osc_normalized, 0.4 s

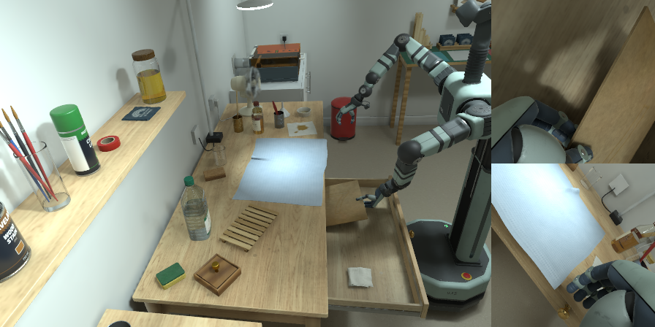R 527 -300 893, -1 -1 -100, 100 8 -1, 51, tips 12 8 104, 18 71 106, 3 71 105, -10 72 102. L 491 199 739, 100 -7 -4, 3 -16 99, 0, tips 14 -33 103, 18 -44 103, 6 -43 104, -10 -40 101. Base. Camera 668 1568 1858, 20 -81 -54, -98 -17 -10

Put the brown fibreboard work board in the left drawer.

[0.000, 0.000, 0.000, 0.000, 0.000, 0.000, -0.28, 0.000, 0.000, 0.000, 0.000, 0.000, 0.000, 0.000, 0.000, 0.000, 0.000, 0.000, 0.000, 0.025, 0.000, -0.012, 0.000, 0.000, 0.000, 1.00, 0.000, 0.000, 0.000, 0.000, 0.000, 0.000, 0.000, 0.000, 0.000, 0.000, 0.000, 0.000, 0.000, 0.000, 0.000]
